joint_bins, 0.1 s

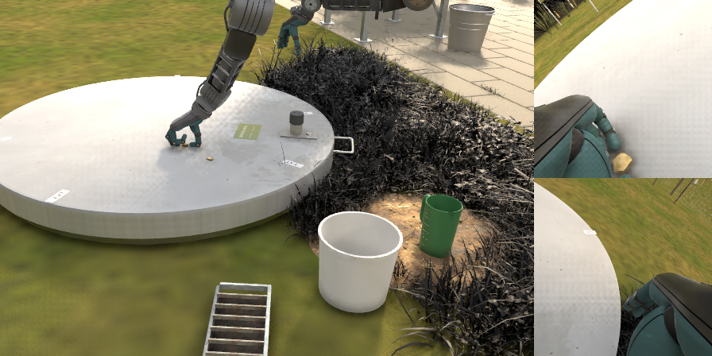R joints 10 17 -39 89 -5 -58 45, 509 -110 326, 0 0 -100, 100 0 0, 96, tips 15 -12 123, 21 106 124, 4 106 125, -13 107 122. L joints -5 21 -24 55 -31 -41 106, 337 411 105, 0 0 -100, -58 -82 0, 18, tips 17 -23 106, 17 -69 107, 6 -44 74, -10 -40 66. Torso joints 7. Base. Camera -1069 1050 801, 73 -50 -46, -55 -83 3

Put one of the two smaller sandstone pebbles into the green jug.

128 128 128 128 128 128 128 255 128 128 128 128 128 128 128 128 128 128 128 128 128 128 128 128 128 128 128 31 128 128 128 128 128 128 128 128 128 128 128 128 128 128 128 128
